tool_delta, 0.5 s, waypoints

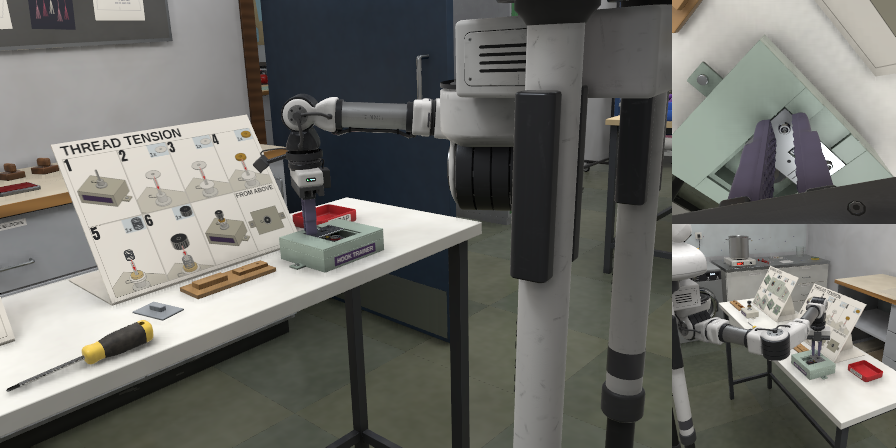R -74 351 1217, 0 100 1, -21 -1 98, 15. Camera 1259, -2 28 96, 100 7 0

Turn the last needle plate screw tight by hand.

R500500500500500366500
